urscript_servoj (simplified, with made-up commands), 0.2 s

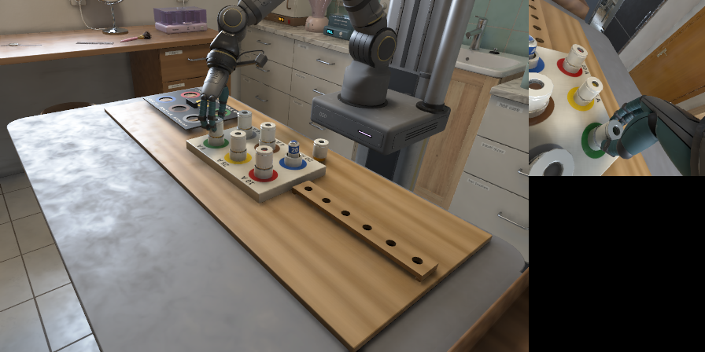R joints 9 28 0 95 41 33 -67, 572 -2 82, -1 0 -100, 88 47 -1, 26, tips 12 19 104, 20 58 105, 5 58 105. Torso joints 500. Base. Camera 967 650 408, -55 -66 -52, -79 62 4
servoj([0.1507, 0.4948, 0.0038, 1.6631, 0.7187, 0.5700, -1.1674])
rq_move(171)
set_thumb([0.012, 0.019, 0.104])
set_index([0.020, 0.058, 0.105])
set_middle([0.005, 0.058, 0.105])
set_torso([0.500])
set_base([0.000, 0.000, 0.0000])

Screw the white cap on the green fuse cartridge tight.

servoj([-0.3778, 0.4549, -0.4737, 1.7925, 0.4845, 0.3253, -0.3189])
rq_move(218)
set_thumb([0.014, 0.038, 0.099])
set_index([0.018, 0.049, 0.103])
set_middle([0.005, 0.049, 0.102])
set_base([0.000, 0.000, -0.0001])
